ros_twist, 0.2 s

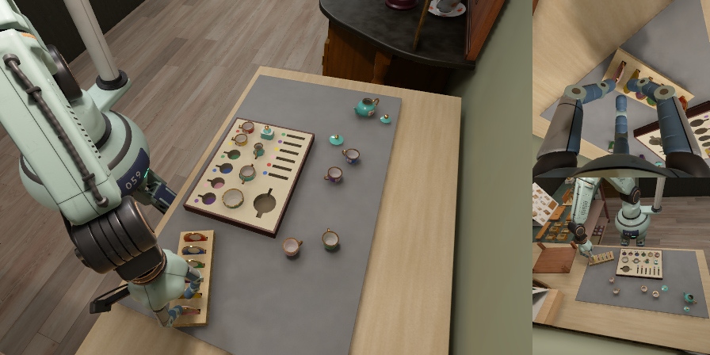R 401 -265 95, 1 -3 -100, -37 93 -3, 20, tips 0 -18 146, 15 9 146, -15 9 146. Base. Camera 660 -344 682, -28 53 -80, 93 36 -8

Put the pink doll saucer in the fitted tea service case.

twist: {linear: {x: 0.002, y: -0.008, z: -0.021}, angular: {x: 0.00, y: 0.00, z: 0.00}}
gripper: {position: 0.022}
thumb: {thumb_x: 0.000, thumb_y: 0.000, thumb_z: 0.000}
index: {index_x: 0.000, index_y: 0.000, index_z: 0.000}
middle: {middle_x: 0.000, middle_y: 0.000, middle_z: 0.000}
cmd_vel: {linear: {x: 0.000, y: 0.000}, angular: {z: 0.00}}
